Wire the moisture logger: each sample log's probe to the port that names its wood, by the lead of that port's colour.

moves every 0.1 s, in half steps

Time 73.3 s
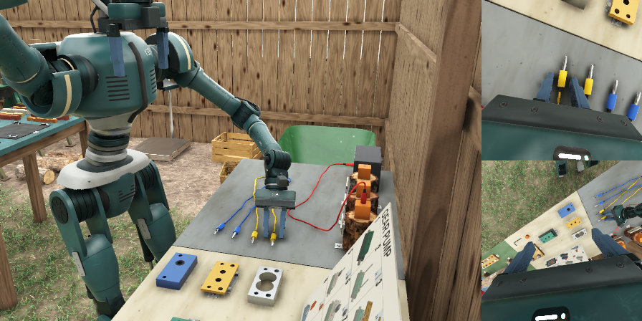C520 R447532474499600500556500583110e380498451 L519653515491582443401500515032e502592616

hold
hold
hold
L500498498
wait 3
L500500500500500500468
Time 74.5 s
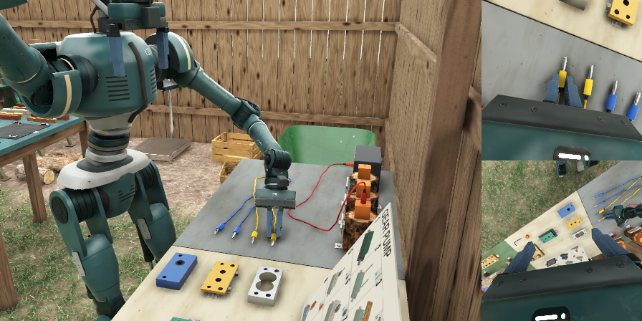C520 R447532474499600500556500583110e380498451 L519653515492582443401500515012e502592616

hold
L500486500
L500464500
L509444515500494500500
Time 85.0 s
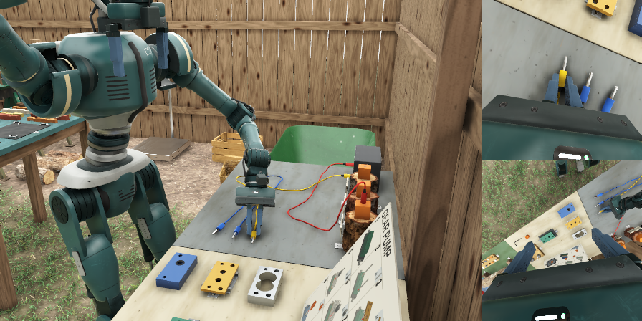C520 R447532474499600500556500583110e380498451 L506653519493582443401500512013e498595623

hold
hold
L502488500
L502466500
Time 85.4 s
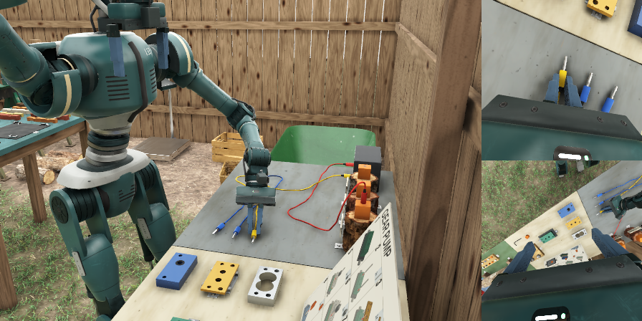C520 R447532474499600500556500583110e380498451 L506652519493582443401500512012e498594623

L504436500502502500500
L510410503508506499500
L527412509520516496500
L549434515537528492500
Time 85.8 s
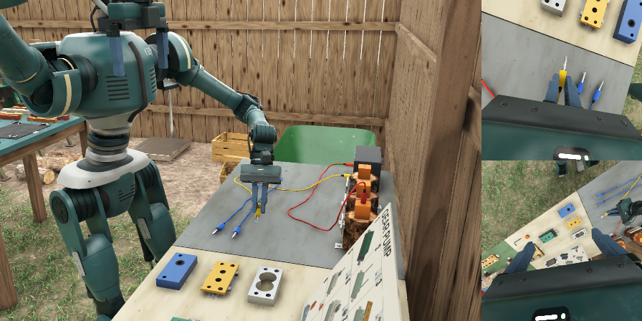C520 R447532474499600500556500583110e380498451 L510635521491588453402501520012e504587622

L563454518547536489500
L568460521550540485500
L570460523546540480500
L572460523545538476500
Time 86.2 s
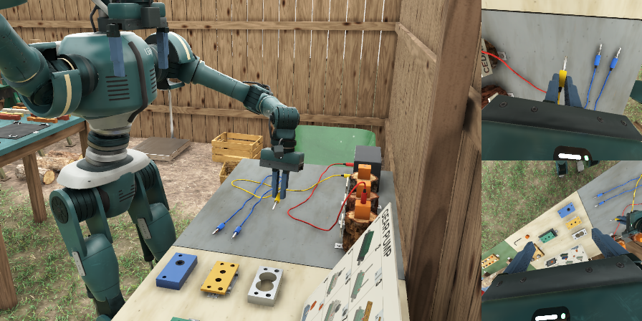C520 R447532474499600500556500583110e380498451 L525626525494599488412500548012e512575606

L572460521543536472500
L575460517541536470500
L577458518539538468500
L579456518538538464500
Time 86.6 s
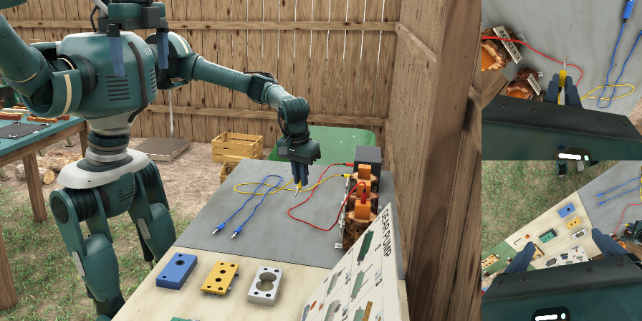C520 R447532474499600500556500583110e380498451 L541618529517597517429500570012e515564594

L579456516534538461500
L577456512532538461500
L579454510528538459500
L580454508524538456500
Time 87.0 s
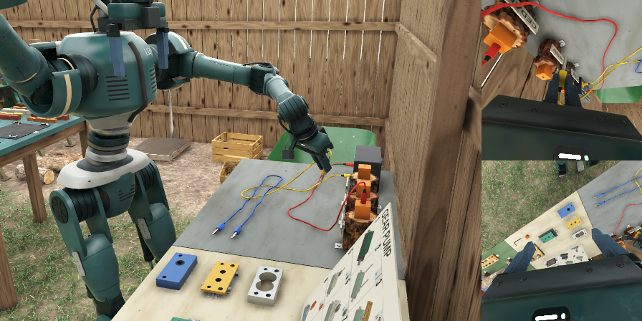C520 R447532474499600500556500583110e380498451 L558608532551581528452500588012e516556589

L579454510521538454500
L582456508519536454500
L581472510514528463500
L575496511506518478500
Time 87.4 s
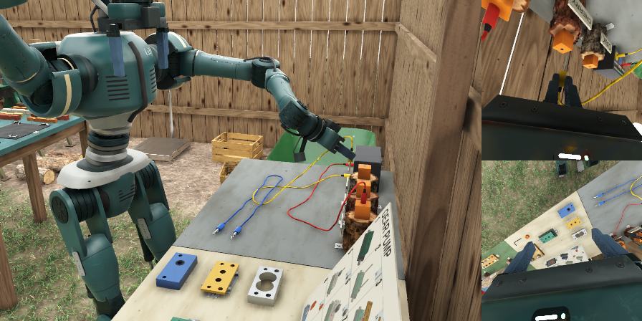C520 R447532474499600500556500583110e380498451 L575601534578559521474499596012e517551593

L567512513
L551516511500502498500
L531514507
L514508503
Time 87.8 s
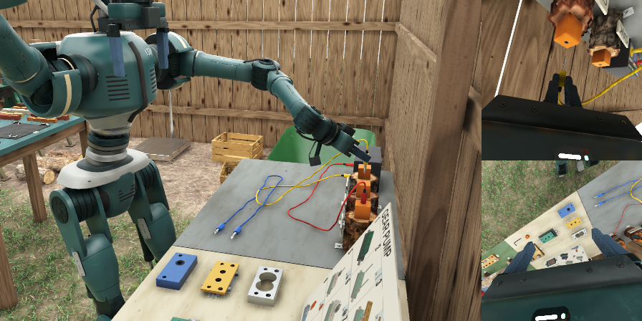C520 R447532474499600500556500583110e380498451 L585604536579557520476500597012e517553593

hold
hold
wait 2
L496514496
L495528491
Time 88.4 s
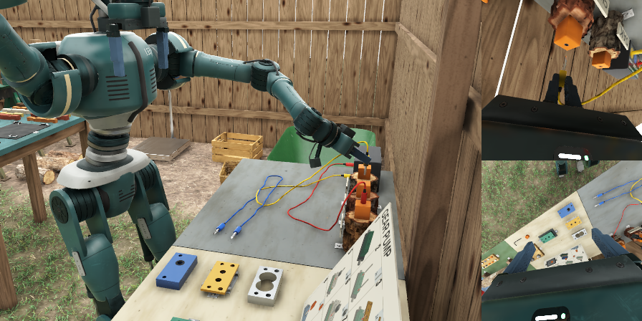C520 R447532474499600500556500583110e380498451 L585606535579558520476500597012e517553593

L495530491
L498522496
L500518500
L500516500
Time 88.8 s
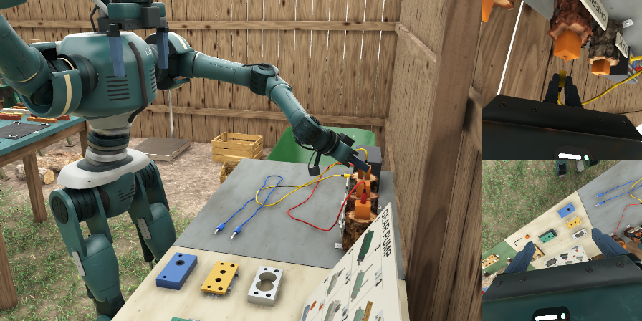C520 R447532474499600500556500583110e380498451 L584611535579557520476500597012e516556591

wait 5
L500500502
hold
hold
L498514502
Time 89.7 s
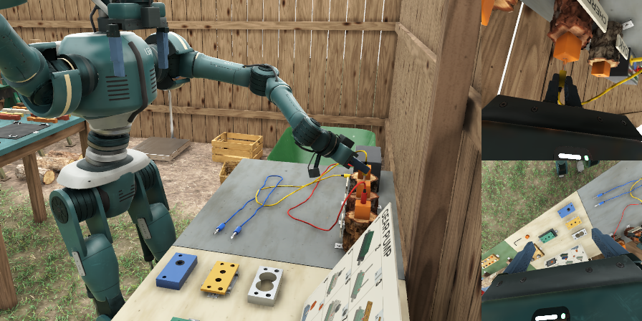C520 R447532474499600500556500583110e380498451 L584612535579557520476500597012e516557591

L500526502
L500534502e497502488
L500536502e497504486
L500538502
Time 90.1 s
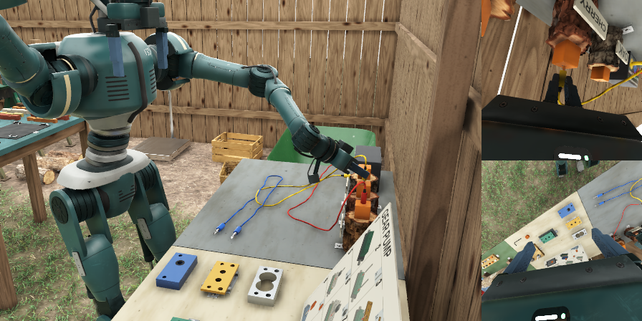C520 R447532474500600500556500583110e380498451 L584616535580556520476500597012e515557589

L500544502
L500532502
hold
hold
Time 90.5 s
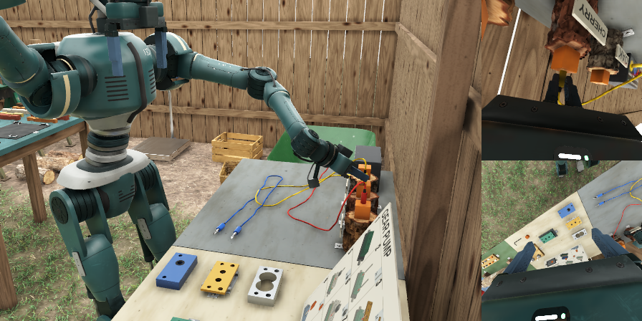C520 R447532474500600500556500583110e380498451 L584618535581555520475500597012e515559588

hold
L500532502
L500534502
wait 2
L498526502
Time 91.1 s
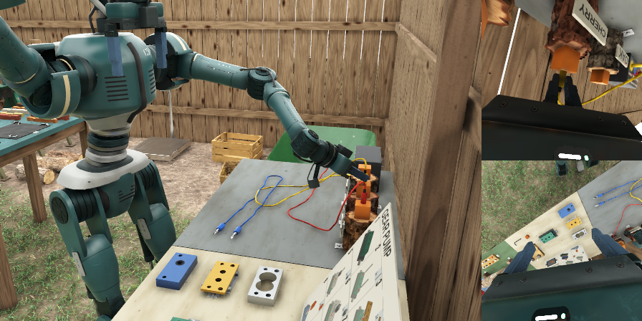C520 R447532474500600500556500583110e380498451 L584618535581555521475500597012e515559588

L498516502
L498508502
L498500502
L498498502
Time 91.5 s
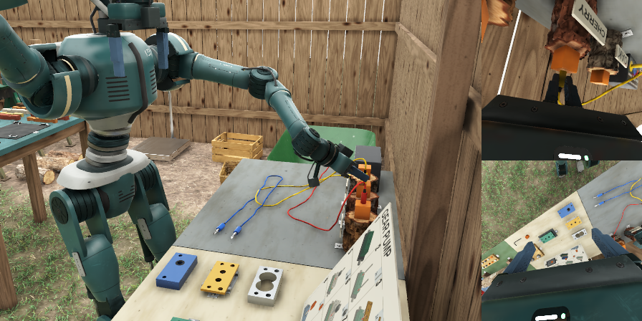C520 R448532474499600500556500583110e380498451 L584618535580557520476500597012e515558589

hold
hold
L498498502500500500534
hold
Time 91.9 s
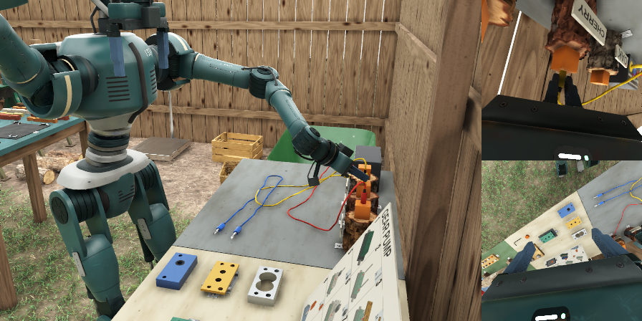C520 R448532474499600500556500583110e380498451 L584618535580557520476500597017e515558589

hold
hold
hold
hold
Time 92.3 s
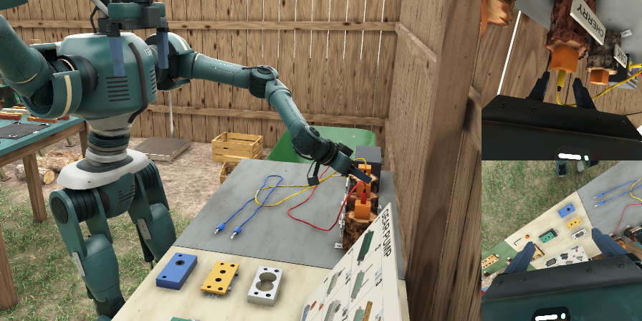C520 R447532474499600500556500583110e380498451 L584618535579557520476500597046e515558589

hold
hold
L490494497
L473480493
L447470491500498504500
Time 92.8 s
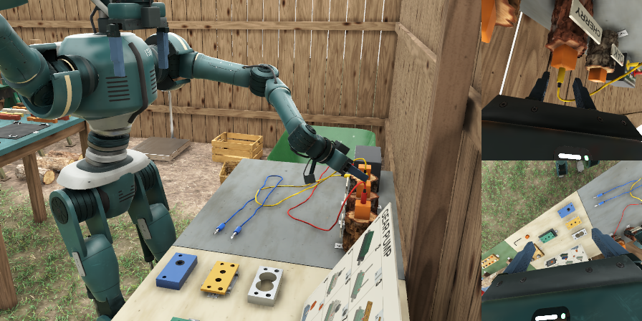C520 R448532474499600500556500583110e380498451 L580615534579558520476500597046e516557590

L421468488497492512500
L404484493491484525500
L400510500486476539500
L397532504483472549500
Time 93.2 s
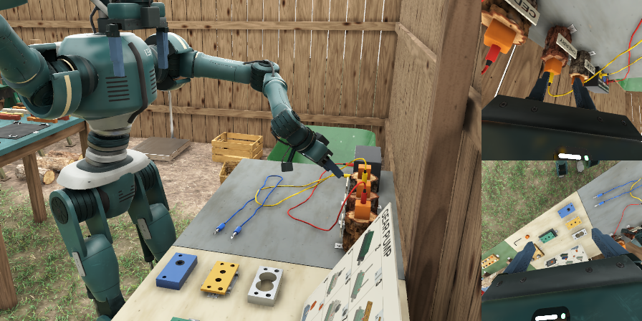C520 R447532474499600500556500583110e380498451 L560613533562575524464501593046e517554592

L397538504479470550500
L397536504475468550500
L399536504473468550500
L400536500471468547500
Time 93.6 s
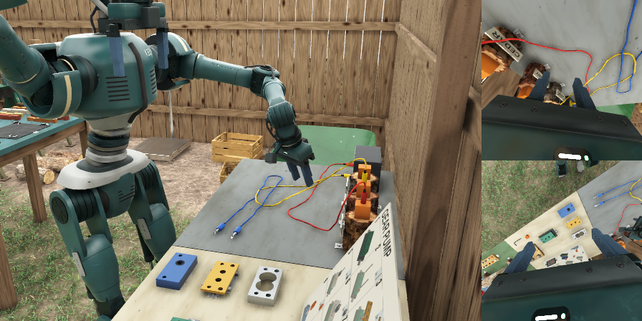C520 R447532474499600500556500583110e380498451 L538620533527595518443501582046e517559597

L398534498467468545500
L398532498464470543500
L400530496462470540500
L402528494460468538500
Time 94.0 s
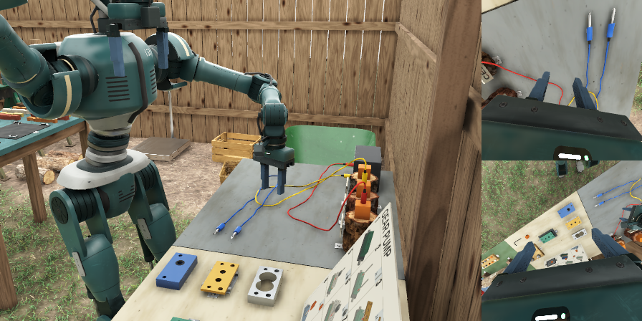C520 R447532474499600500556500583110e380498451 L517627532496600494426501567046e516567608

L402526492458468536500
L404526493456470534500
L406526493455470532500
L410528493459474526500
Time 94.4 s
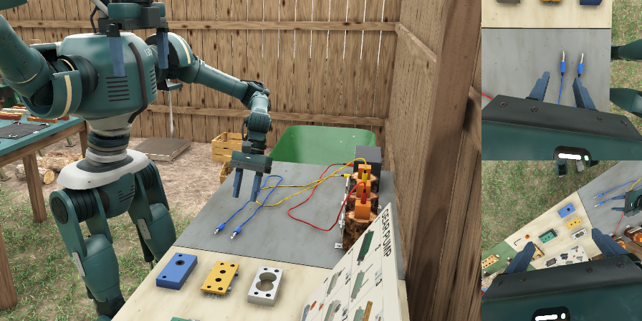C520 R447532474499600500556500583110e380498451 L497632531478589460412500548046e510576625

L416538496468480519500
L430542497479488510500
L450538499
L472524501
